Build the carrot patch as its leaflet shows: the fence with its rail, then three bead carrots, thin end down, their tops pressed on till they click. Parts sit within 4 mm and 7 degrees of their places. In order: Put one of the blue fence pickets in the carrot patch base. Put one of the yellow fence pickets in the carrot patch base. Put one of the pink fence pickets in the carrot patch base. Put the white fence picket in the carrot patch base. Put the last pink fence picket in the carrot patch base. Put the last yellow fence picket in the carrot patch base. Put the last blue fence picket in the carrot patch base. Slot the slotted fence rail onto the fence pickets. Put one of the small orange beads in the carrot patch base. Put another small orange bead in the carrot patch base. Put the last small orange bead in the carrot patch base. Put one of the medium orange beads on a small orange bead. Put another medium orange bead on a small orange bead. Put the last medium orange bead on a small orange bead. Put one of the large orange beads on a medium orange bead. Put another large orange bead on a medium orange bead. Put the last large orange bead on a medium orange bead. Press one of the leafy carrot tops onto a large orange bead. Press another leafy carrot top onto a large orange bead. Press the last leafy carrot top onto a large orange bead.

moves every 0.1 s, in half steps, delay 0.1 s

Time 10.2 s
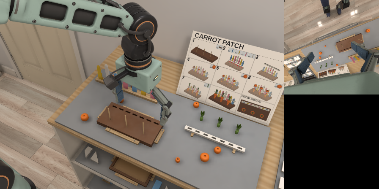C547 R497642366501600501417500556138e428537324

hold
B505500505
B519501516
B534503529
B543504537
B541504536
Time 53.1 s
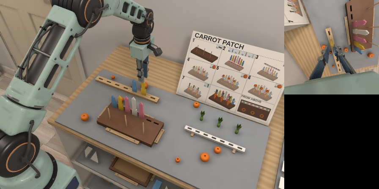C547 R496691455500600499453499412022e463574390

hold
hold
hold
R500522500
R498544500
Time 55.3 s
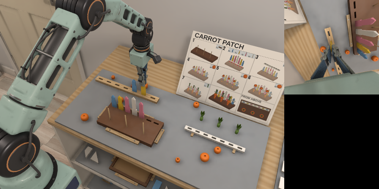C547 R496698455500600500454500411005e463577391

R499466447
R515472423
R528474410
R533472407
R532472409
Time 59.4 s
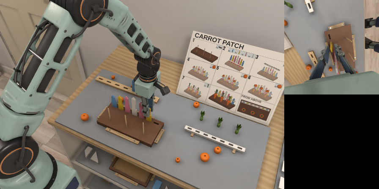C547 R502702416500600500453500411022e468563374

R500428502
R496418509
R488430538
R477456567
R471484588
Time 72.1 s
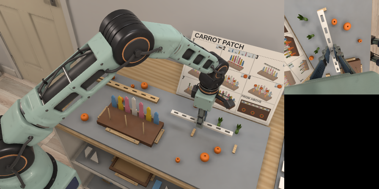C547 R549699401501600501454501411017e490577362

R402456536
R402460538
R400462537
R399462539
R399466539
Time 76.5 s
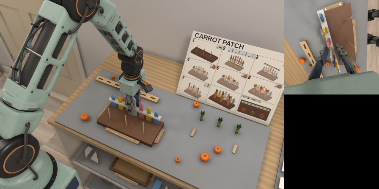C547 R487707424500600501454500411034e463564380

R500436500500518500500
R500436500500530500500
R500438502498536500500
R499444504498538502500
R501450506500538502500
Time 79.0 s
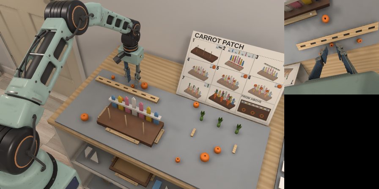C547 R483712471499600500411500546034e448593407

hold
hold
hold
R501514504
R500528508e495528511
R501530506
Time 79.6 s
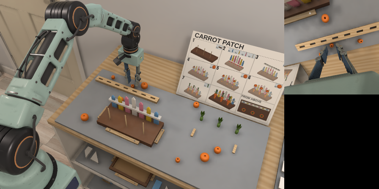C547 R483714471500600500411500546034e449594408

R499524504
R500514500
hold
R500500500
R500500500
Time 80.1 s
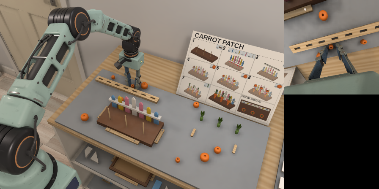C547 R483719472500600500411500546034e448599409

R500500500500500500481
hold
hold
hold
hold
R500500500500500500497
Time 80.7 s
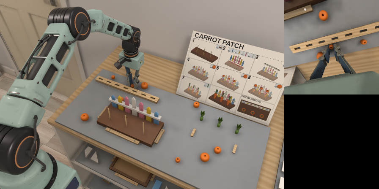C547 R483719472500600500411500546016e448599409

hold
hold
R500474500
R499446496
R491422477
R483412457
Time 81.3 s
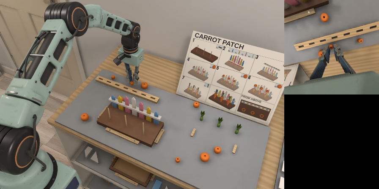C547 R483713472500600500411499546016e448595408

R473418437
R464432420498500500500
R460444409
R459452405
R458462403
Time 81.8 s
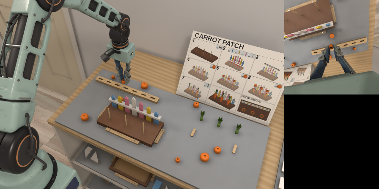C547 R475692451500600501411500546016e440568395

R459468399
R457474396
R456486400
R466512421
R477534446
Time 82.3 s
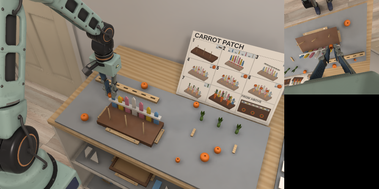C547 R464686424500600501411500546016e434550376

R488538473
R495528493
R500514500
hold
hold
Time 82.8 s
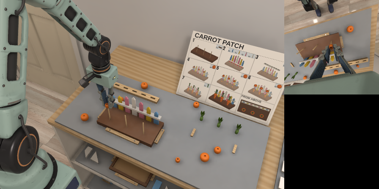C547 R462693419500600500411500546016e434551377

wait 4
R500504500
R502510500
R502514500
R500520502
R500542500
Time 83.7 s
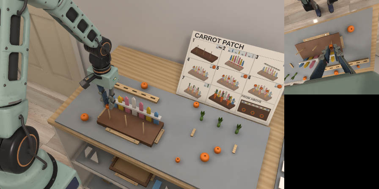C547 R462694419500600500411500546016e435552379

R500564500
R500572500
R498570500
R500548500
R500526500
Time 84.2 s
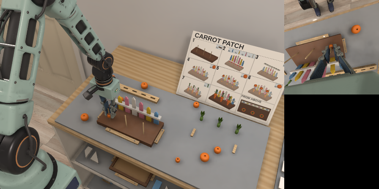C547 R462709419500600500411500546016e441562389

hold
hold
R500500500
hold
R500502500500500500518
hold
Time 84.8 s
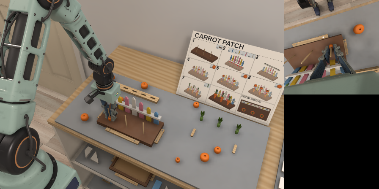C547 R462714419500600500411500546016e442564390

R500500500
hold
hold
hold
R500476500
R500448500
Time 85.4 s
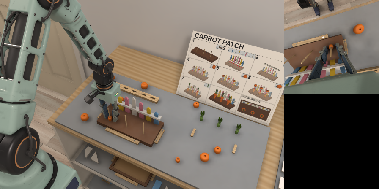C547 R462714419500600500411500546034e442564390

R499418504e462450459
R500402510
R500400529
R500414547
R498452573
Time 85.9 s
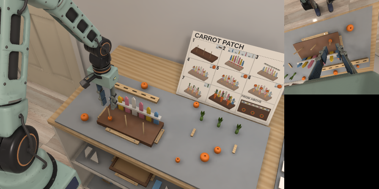C547 R462693422500600501411500546034e434552379

R495494595
R493524605
R495534605
R495536605
R495538605
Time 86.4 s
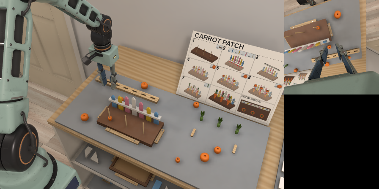C547 R460690446500600499411500546034e432561390

R495538605
R495538605
R496542603
R495546597
R497554577
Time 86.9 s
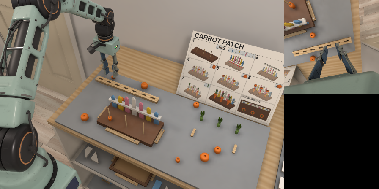C547 R458700475500600499411500546034e433583406

R499556551
R501544525
R500526510
R502510502
R502504500
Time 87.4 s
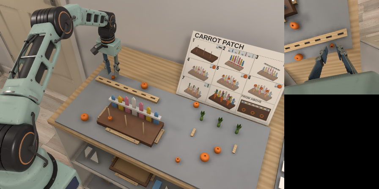C547 R457712487500600499411500546034e435601413

hold
hold
hold
R498514500
R498528502
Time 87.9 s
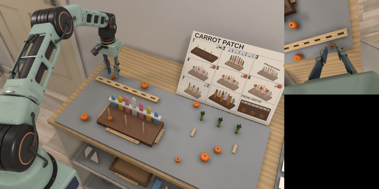C547 R458713487500600500411500546034e435601413

R500530502
R500524500
R500514500
R500506500
hold
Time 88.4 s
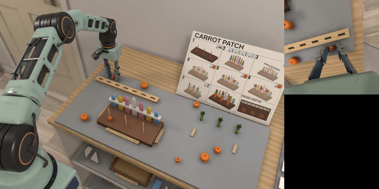C547 R457719487500600500411500546034e435606414

R500502498500500500480
R500500500
hold
hold
hold
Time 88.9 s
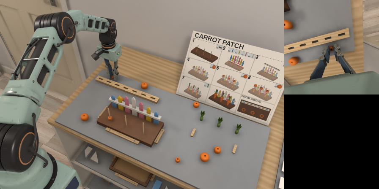C547 R457719487500600500411500546016e435606414

hold
R500476500
R501450494
R506426475
R513420452e488408471
R517426430
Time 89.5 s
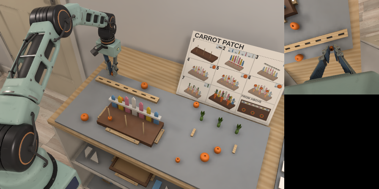C547 R458710485500600500411500546016e435597412

R521440414
R525452403
R526460401
R524464399
R527468397
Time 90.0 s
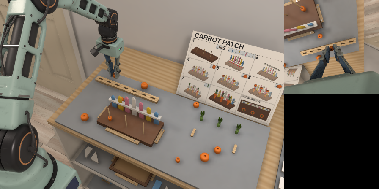C547 R464694462500600501411500546016e434571399

R527474397
R527476395
R527478395
R527482395
R527490395
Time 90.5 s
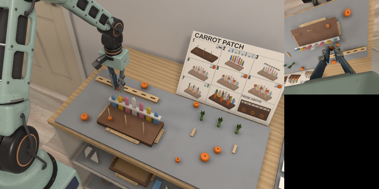C547 R472687433500600501411500546016e437555382

R526500399
R522518419
R515534442
R506534471
R502526490
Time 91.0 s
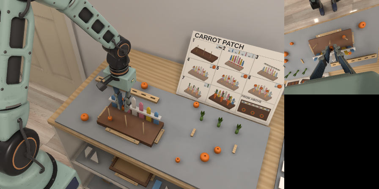C547 R478688411500600501411500546016e442549372

R500514500
R500504502
hold
hold
hold
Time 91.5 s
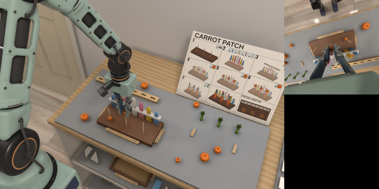C547 R479693408500600500411500546016e444550374

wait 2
R500506500
R500512500
R500516500
R500520500
R500540500
R500562500
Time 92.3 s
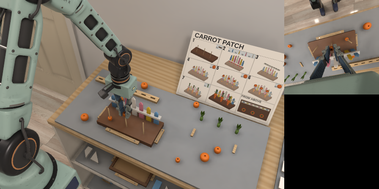C547 R479696408500600500411500546016e445552376

R500574500
R500570500
R500548500
R500526500
R500510500
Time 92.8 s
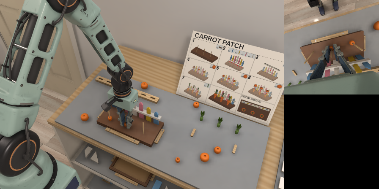C547 R479713408500600499411500546016e453563385

hold
hold
R500500500500500500518
hold
hold
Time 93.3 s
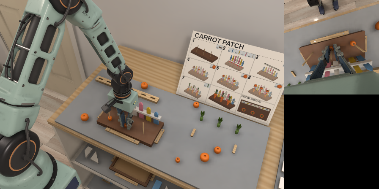C547 R479714408500600500411500546020e454564385

hold
hold
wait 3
R500476500
R500448500
R500418500
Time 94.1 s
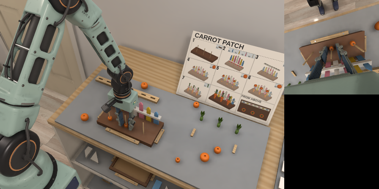C547 R479712408500600500411500546034e453562384

R500402498e447444452
R512402492
R524418483
R549458464
R569498448
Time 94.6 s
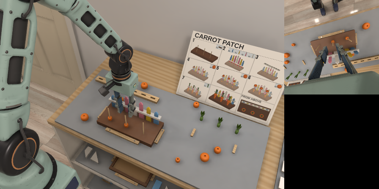C547 R481689407500600501411500546034e443548371

R581522438
R586528435
R586528433
R586526435
R584528434
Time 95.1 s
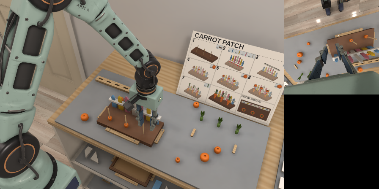C547 R500692392500600500411500546034e457552367

R584530434
R581536438
R574544444
R549556462
R525564481502500498500e544544504
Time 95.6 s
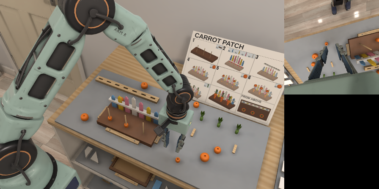C547 R525702374500600500411500546034e476561362

R508550493e529534508
R502528498e514518503
R500510500e504506501
Re502502500
hold
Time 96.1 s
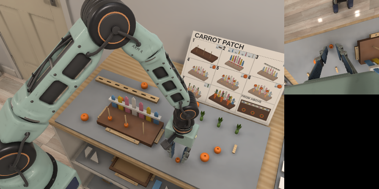C547 R529713371500600501411500546034e483569363

hold
hold
R503514503
R505528503
R505530503
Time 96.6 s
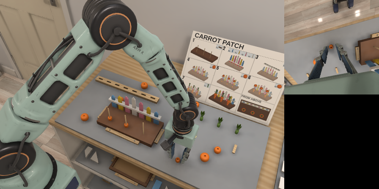C547 R529715371500600500411500546034e484569363

R502524500
R500514500
hold
hold
R500500500500500500480
hold
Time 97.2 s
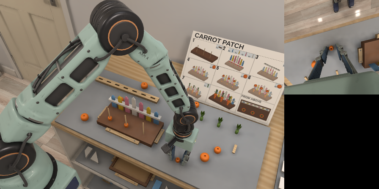C547 R529719372500600500411500546034e487573364

hold
hold
hold
hold
hold
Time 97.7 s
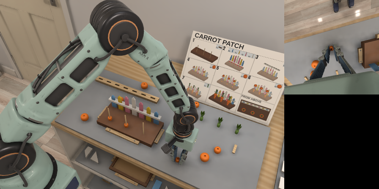C547 R529719372500600500411500546016e487573364

hold
R495480503
R487460512
R468444526
R452440541
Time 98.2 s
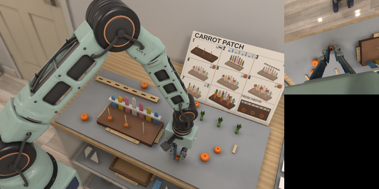C547 R528715373500600501411500546016e484570364

R441440553
R437446554498500502500
R437448556
R434450557
R437454556
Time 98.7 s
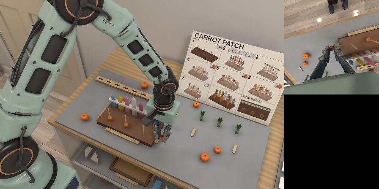C547 R512699386500600500411500546016e466557368

R437460554
R449474544
R465492531
R482508517
R495516505
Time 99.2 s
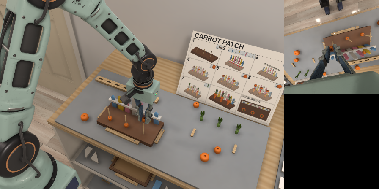C547 R497691399500600500411500546016e452551370

R500514500
hold
R502500500
hold
hold
hold
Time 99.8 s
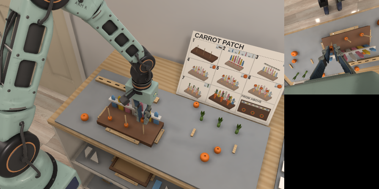C547 R497693399500600500411500546016e453552371

hold
R500506500
R502512502
R502516502
R500520500
R498540500
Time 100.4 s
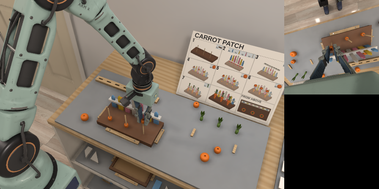C547 R497696400500600500411500546016e455554373

R498562500
R500572500
R500570500
R500548500
R500526500
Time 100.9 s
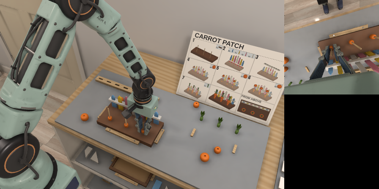C547 R497711399500600500411500546016e463563379

hold
R500502500
hold
hold
R500500500500500500518
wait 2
